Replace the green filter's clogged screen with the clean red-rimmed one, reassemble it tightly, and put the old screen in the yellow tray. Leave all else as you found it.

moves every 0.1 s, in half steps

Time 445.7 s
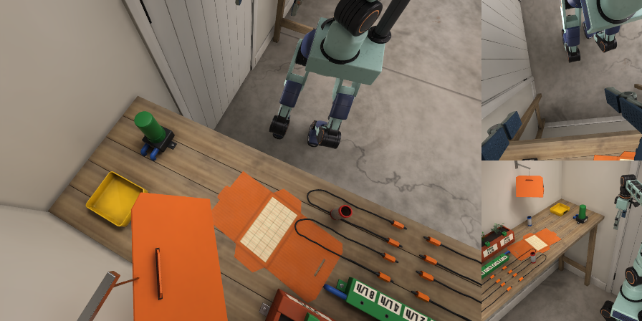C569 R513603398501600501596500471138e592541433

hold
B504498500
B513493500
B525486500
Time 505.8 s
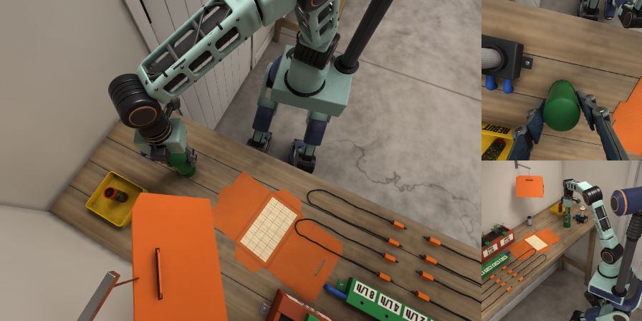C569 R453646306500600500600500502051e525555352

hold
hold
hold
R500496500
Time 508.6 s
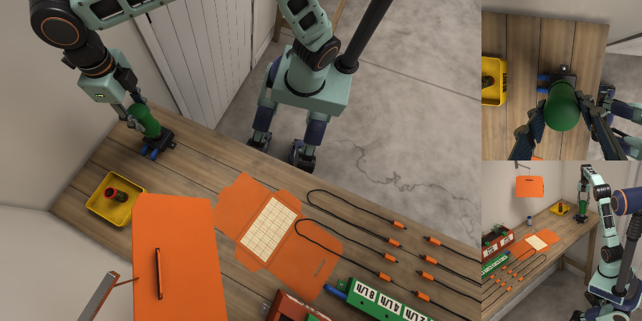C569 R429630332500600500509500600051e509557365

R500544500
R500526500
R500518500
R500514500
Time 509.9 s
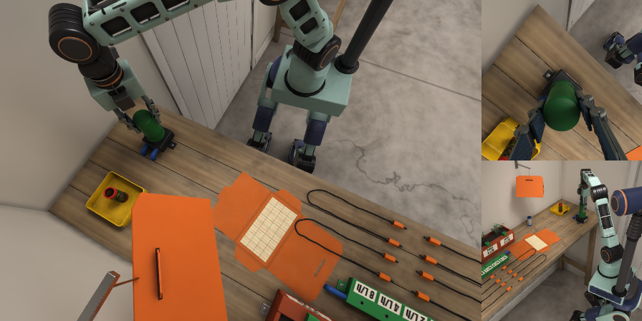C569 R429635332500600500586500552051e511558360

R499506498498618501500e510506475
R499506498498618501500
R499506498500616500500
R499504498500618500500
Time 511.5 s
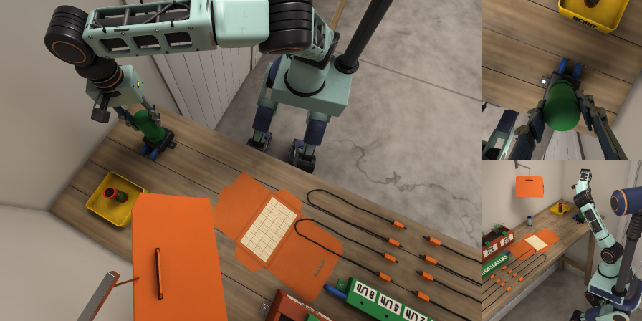C569 R429636331501600500400501495051e515569338

R500502500499614503500
R500502500501596502500e505522475
R500500500501572502500
R500500500501538502500
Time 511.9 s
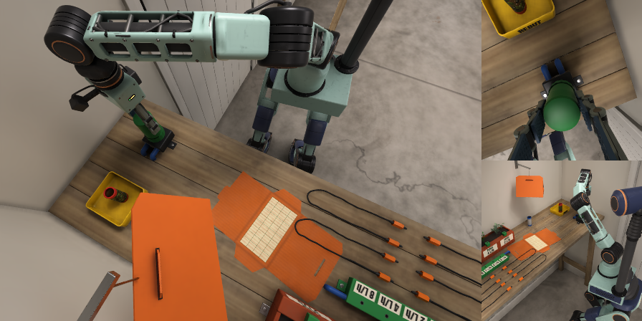C569 R429636331501600500422501562051e516573334

hold
hold
R500500500501500502511
hold
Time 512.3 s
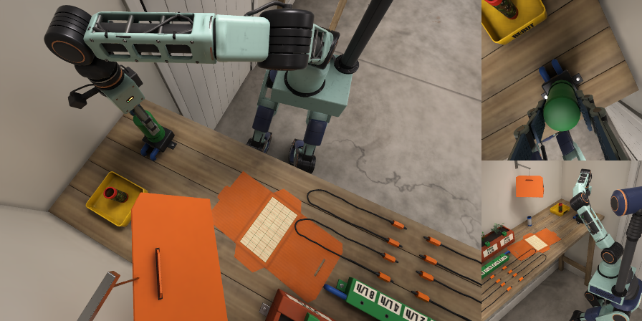C569 R429636332501600500425501566051e516573334

hold
hold
R500500500500494500500
R500500500500464500500
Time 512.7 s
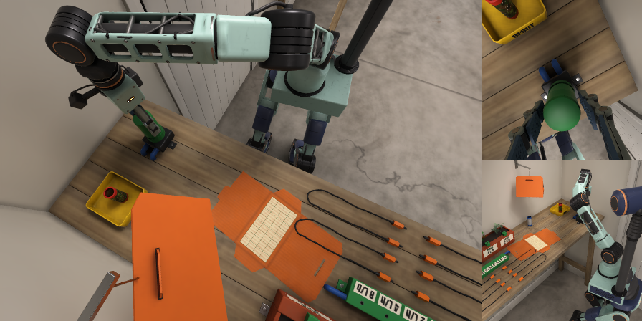C569 R429636331500600500424500565062e516573334

R500500500502432499500
R500500500502408499500e499484516
R500500500500396500500
R500500500500390500500
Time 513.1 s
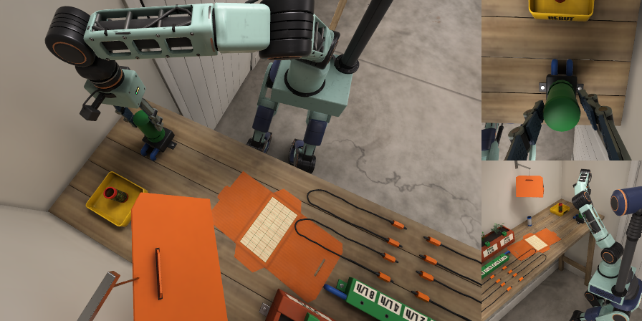C569 R429636331500600500401500517062e516569338

R498498501501390502500
R500498500501390502500e500484522
R500500500500390500500
R500500500502388499500
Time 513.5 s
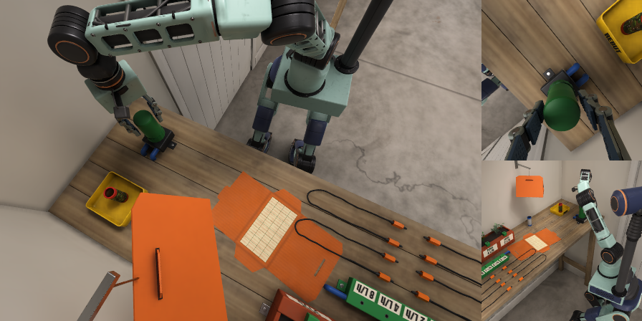C569 R429636331500600500429500430062e516565343

R500498500502390499500
R500500500500392500500
R500500500500390500500
R501500502500390500500e496490518
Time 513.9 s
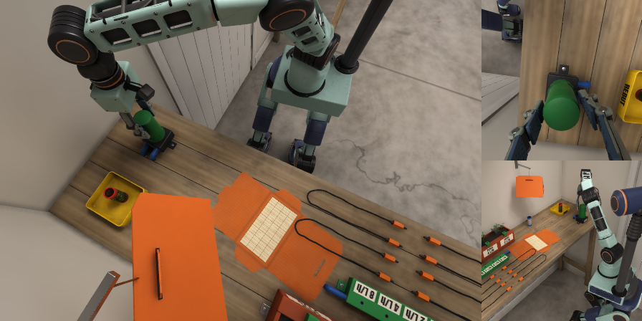C569 R429636332500600500505500400062e514562349

R500500500501390502500
R500500500501390502500
R500498500502390499500
R498500501502390499500
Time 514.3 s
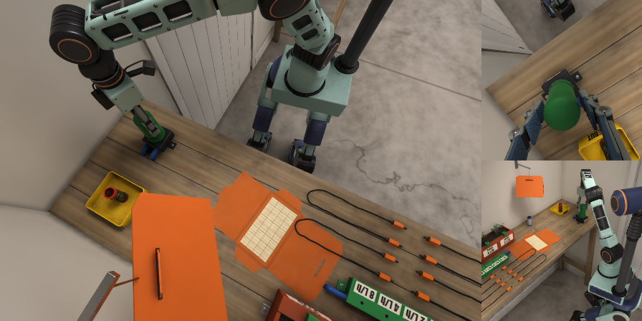C569 R429636332500600500577500437062e513560354

R500502500500390500500
R500500500500390500500
R500498500501390502500
R500500500501392502500
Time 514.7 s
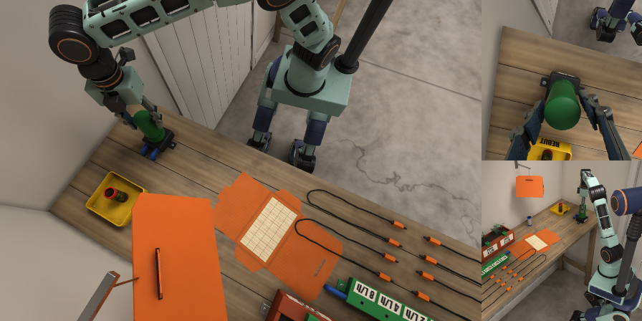C569 R428636331500600500599500516062e511558359

R502500499500392500500e496496513
R500500500500388500500
R500500500501392502500
R501500502501404502500
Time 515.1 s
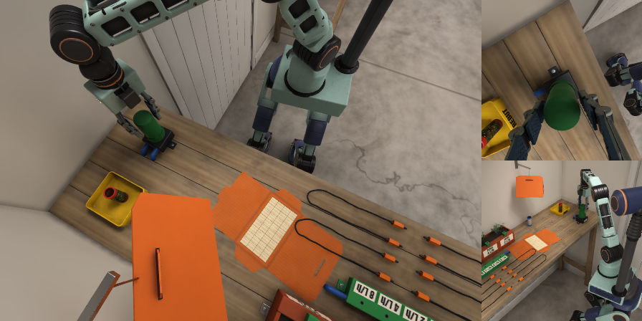C569 R429636332500600500555500584062e510557362

R500500500500418500500
R500500500500450500500
hold
R500500500
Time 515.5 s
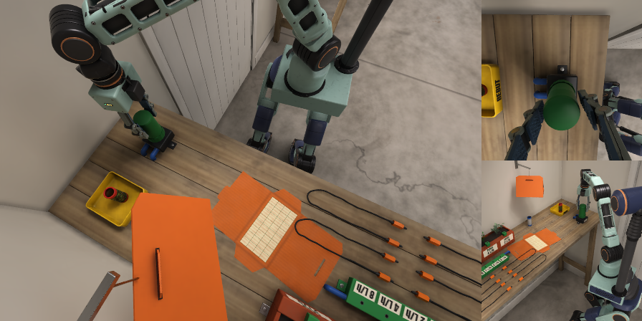C569 R429636332500600500518500598062e510557364

hold
R500500500500500500480
hold
hold
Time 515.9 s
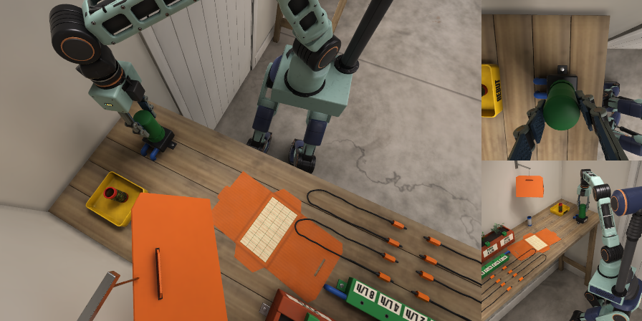C569 R429636332500600500518500598051e510557364

hold
hold
hold
R500500500500506500500
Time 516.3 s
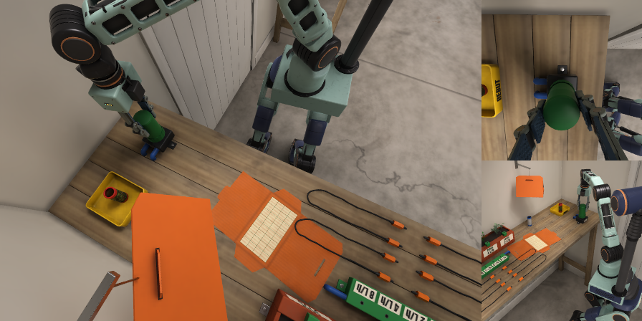C569 R429636332500600500518500598051e510557364

R500500500500528500500
R500500500500554500500
R500500500499584498500
R498500501499604498500
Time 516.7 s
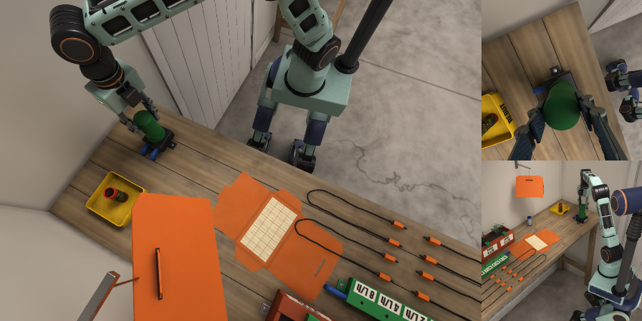C569 R429636332500600500563500578051e510557363

R498500501499610498500e508506476
R498502501500612500500
R500502500500616500500
R498502501500616500500
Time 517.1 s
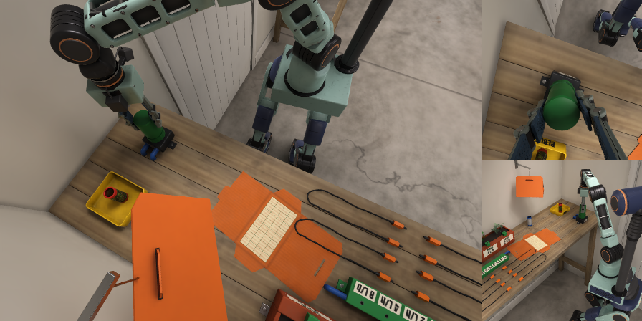C569 R429636332500600500600500503051e512558358

R498502501500612500500
R498502501500614500500
R498502501499616498500
R498502501497614499500e507512474
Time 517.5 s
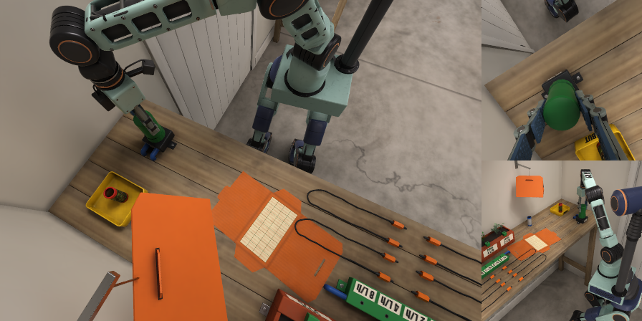C569 R429636332500600500567500426051e513559354

R498502501497612499500
R497502499497614499500
R497502499497614499500
R498502501497614499500
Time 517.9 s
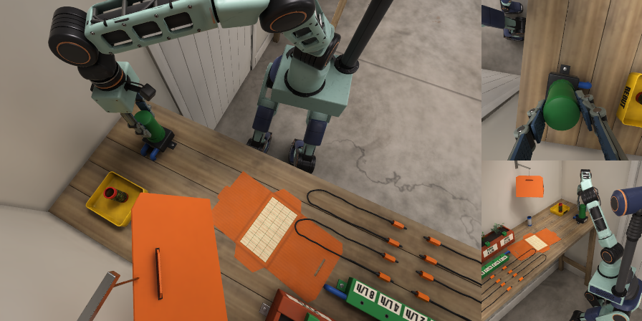C569 R429636332500600501498501400051e515562348

R498502501498614501500
R498502501498614501500e506516472
R498502501496614502500
R498502501497614504500
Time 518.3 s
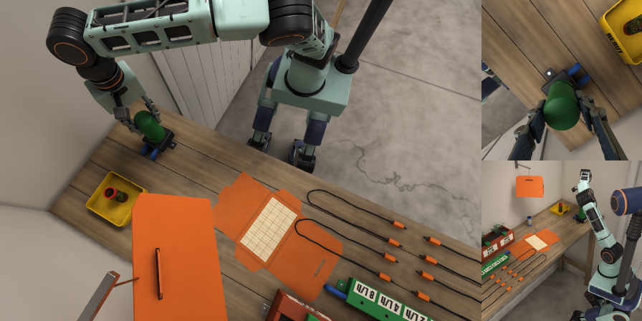C569 R429637332501600500416501446051e515566342

R498502501499614503500
R498502501499614503500e506522472
R498504501499614503500
R497504499499612503500
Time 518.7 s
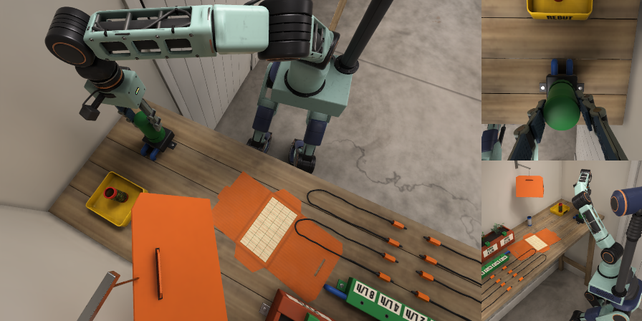C569 R429637332501600500402501519051e515570337

R497504499499592503500
R497504499501570502500
R498504501501538502500
R498502501501514502500
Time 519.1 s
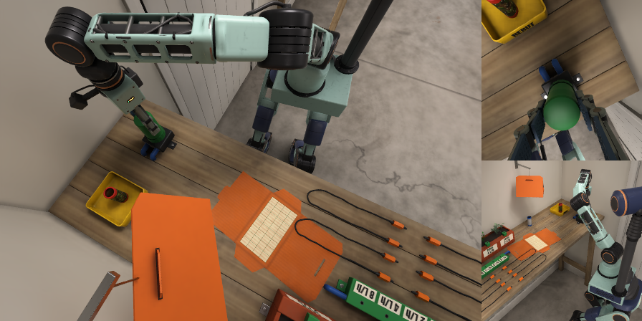C569 R429637332501600500425501566051e515573334

hold
hold
R497502499501498502511
hold
